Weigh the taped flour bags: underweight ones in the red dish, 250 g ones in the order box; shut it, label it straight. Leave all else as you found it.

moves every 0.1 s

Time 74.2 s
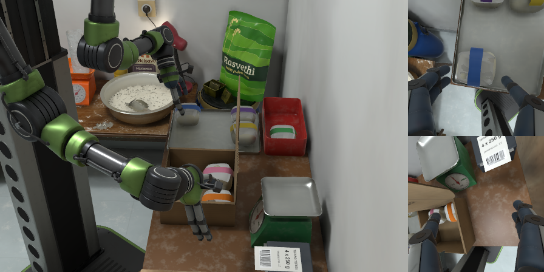C536 R505729486541588525480535408126t500425646i512574647m488574647e406669500 L481753644532594509502509400092t500555646i512446647m488446647e428673582

L503509501500501500500t500504500i500496500m500496500
L507519502
L510527503
L510529503
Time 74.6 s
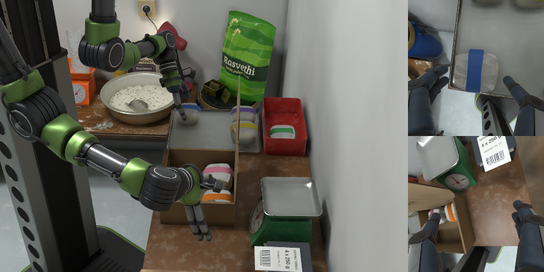C536 R505729486541588525480535408126t500425646i512574647m488574647e406669500 L483759644532594508501509400099t500559646i512442647m488443647e428674585

L509528503
L508524502
L505516502
hold
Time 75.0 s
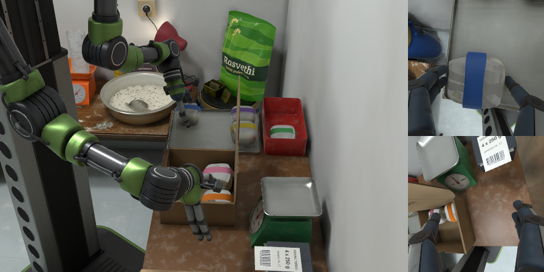C536 R505729487541588525480535408126t500425646i512574647m488574647e406669500 L486766645532594508501509400100t500559646i512442647m488442647e430675590

hold
hold
hold
Lt500492500i500508500m500508500
Lt500488500i500511500m500512500
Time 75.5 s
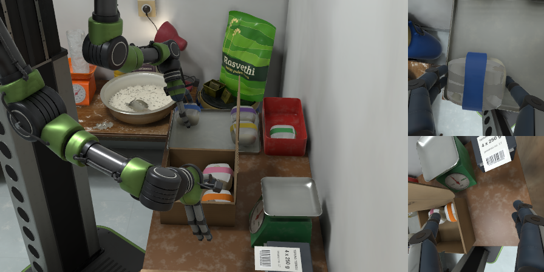C536 R505729486541588525480535408126t500425646i512574647m488574647e406669500 L486766645532594508501509400093t500556646i512445647m488446647e430675590

Lt500488500i500511500m500512500
Lt500493500i500512500m500512500
Lt500501500i500512500m500501500
Li500512500
